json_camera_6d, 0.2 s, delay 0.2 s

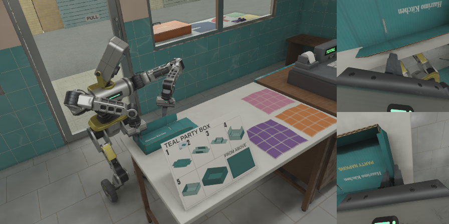R -166 168 1362, 10 84 53, -85 35 -39, 8. L -29 26 1538, -13 91 39, -99 -7 -15, 0. Base. Camera 1732, -10 -84 -54
{"right": {"position": [-0.166, 0.168, 1.362], "rotation": [0.517, 0.414, -0.749, -0.850, 0.352, -0.392], "gripper": 0.008}, "left": {"position": [-0.029, 0.026, 1.538], "rotation": [0.108, 0.407, -0.907, -0.986, -0.074, -0.151], "gripper": 0.000}, "base": [0.000, 0.000, 0.000]}

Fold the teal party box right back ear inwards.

{"right": {"position": [-0.165, 0.173, 1.365], "rotation": [0.522, 0.412, -0.747, -0.847, 0.356, -0.396], "gripper": 0.006}, "left": {"position": [-0.003, 0.020, 1.552], "rotation": [0.377, 0.425, -0.823, -0.918, 0.055, -0.393], "gripper": 0.000}, "base": [0.000, 0.000, 0.000]}
